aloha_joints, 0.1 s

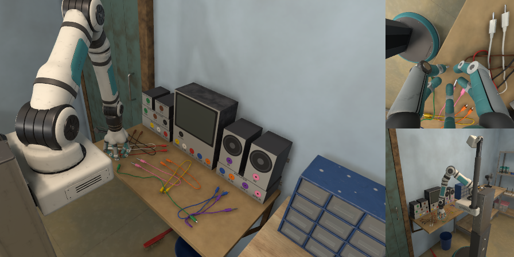R joints -37 44 124 0 11 61, 374 240 66, 0 0 -100, 92 -39 0, 36, tips 0 -26 147, 25 -8 147, 15 21 147, -15 21 146, -25 -8 146. Torso joints 894. Base. Camera -96 -623 853, 63 55 -55, 69 -72 7
[-0.649, 0.770, 2.171, -0.002, 0.197, 1.057, 0.23, 0.000, -0.026, 0.147, 0.025, -0.008, 0.147, 0.015, 0.021, 0.147, -0.015, 0.021, 0.146, -0.025, -0.008, 0.146, 0.894, 0.000, 0.000, 0.000]

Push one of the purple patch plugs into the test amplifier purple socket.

[-0.649, 0.724, 2.187, -0.002, 0.229, 1.057, 0.23, 0.000, -0.027, 0.146, 0.025, -0.008, 0.147, 0.015, 0.022, 0.146, -0.015, 0.021, 0.147, -0.025, -0.008, 0.146, 0.893, 0.000, 0.000, 0.000]
